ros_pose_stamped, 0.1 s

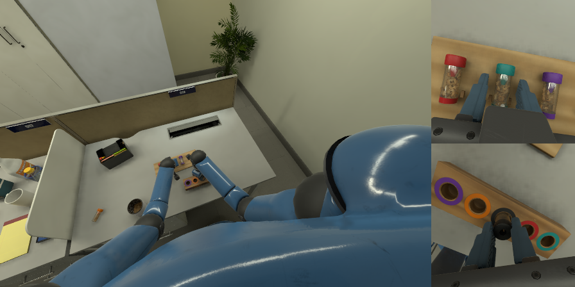R 449 -62 75, 0 0 -100, 65 -76 0, 26. L 615 104 28, 50 3 -86, 7 -100 0, 43. Base. Camera 97 -24 923, 53 -19 -83, -33 -94 0
right_pose: {position: {x: 0.4492, y: -0.0616, z: 0.0749}, orientation: {x: 0.938, y: 0.346, z: -0.001, w: 0.001}}
right_gripper: {position: 0.0256}
left_pose: {position: {x: 0.6150, y: 0.1041, z: 0.0283}, orientation: {x: -0.965, y: -0.031, z: -0.261, w: 0.009}}
left_gripper: {position: 0.0425}
base: {forward: 0.0000, left: 0.0000, turn_left: 0.000}

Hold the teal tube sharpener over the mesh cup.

right_pose: {position: {x: 0.4493, y: -0.0617, z: 0.0745}, orientation: {x: 0.938, y: 0.346, z: 0.000, w: 0.001}}
right_gripper: {position: 0.0178}
left_pose: {position: {x: 0.6149, y: 0.1039, z: 0.0284}, orientation: {x: -0.965, y: -0.031, z: -0.261, w: 0.009}}
left_gripper: {position: 0.0345}
